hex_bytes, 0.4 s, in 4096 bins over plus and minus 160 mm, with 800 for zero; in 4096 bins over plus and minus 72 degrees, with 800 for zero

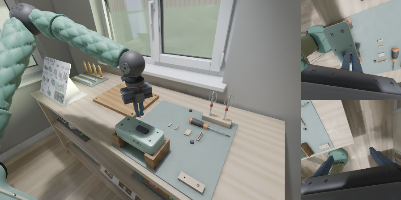R 307 235 127, 0 100 0, 74 0 -67, 110. L -72 369 479, 1 100 -1, 92 0 38, 8. Base. Camera 553, -4 54 84, 100 7 0

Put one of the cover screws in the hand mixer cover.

80780C8098008008000008697EF8EA8068097D0FFF800800800
